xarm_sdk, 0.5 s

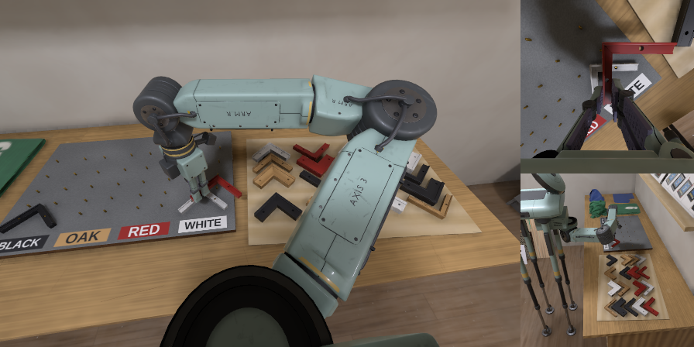R 560 106 89, 0 -1 -100, -75 -66 1, 13. Base. Head -8 50. Camera 232 -11 524, 64 -9 -77, -14 -99 0
arm.set_servo_cartesian([560.2, 106.1, 89.3, 179.7, -0.2, -48.4])
arm.set_gripper_position(95)
base.move(0.0, 0.0, 0.0)
head.move(-8.1, 49.9)

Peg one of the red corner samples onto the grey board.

arm.set_servo_cartesian([558.7, 261.1, 84.6, 179.9, 0.2, -46.9])
arm.set_gripper_position(54)
head.move(-8.0, 49.9)
